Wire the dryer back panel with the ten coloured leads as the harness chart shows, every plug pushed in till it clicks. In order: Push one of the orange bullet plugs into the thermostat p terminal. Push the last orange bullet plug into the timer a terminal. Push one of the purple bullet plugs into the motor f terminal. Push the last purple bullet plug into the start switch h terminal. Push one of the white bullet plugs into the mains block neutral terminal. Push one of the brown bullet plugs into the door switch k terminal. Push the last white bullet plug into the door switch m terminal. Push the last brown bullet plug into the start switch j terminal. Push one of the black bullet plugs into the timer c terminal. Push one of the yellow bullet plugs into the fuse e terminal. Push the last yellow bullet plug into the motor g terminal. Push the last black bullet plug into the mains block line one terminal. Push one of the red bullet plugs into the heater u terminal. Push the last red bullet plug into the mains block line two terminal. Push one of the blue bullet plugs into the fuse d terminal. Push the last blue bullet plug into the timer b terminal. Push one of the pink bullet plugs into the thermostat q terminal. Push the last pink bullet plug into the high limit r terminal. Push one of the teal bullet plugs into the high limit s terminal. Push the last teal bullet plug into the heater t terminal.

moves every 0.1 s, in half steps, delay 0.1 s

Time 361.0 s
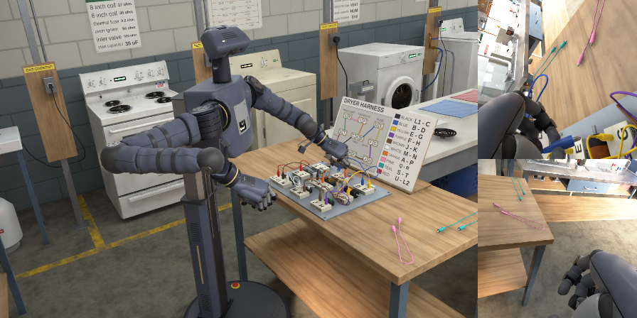C522 R504648512507594533598500482013t517527606i517567608m506544574r490540566l478539560e403608526 L591679640535587536423504564000t518464606i519444608m507455563r490457556l478458551e563652717

L479514574539486472500
L482522567536486474500
L485528558532488477500
L487536551532488479500e464538504
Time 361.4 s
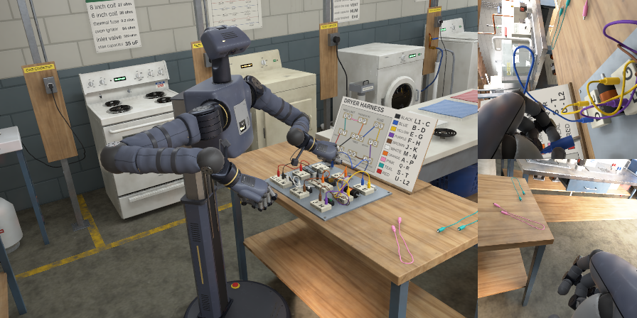C522 R504648512507594533598500482013t517527606i517567608m506544574r490540566l478539560e403608526 L587682655545566559418505557000t518464606i519444608m507455563r490457556l478458551e560654719

L490556541530488481500e435562505
L491574531527490483500t502481489i504518487e427564501
L494570519521494488500t503480487i505520485e439550494
L497558507513496493500t503478486i505521485e457536492
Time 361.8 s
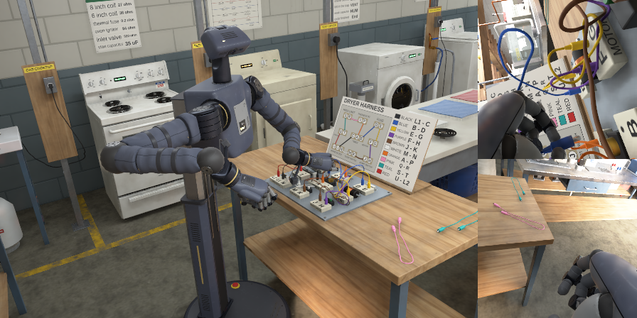C522 R504648512507594533598500482013t517527606i517567608m506544574r490540566l478539560e403608526 L585695663547548574415504552000t518464606i519444608m507455563r490457556l478458551e546666719

L500532500505498496500t502480487i504520486e476518495
L500510497t502484491i504516490m500499499r500499499l500500499
Lt501488494i502512493r500499498l500499499
Lt501489495i502511494r500499499l500500499
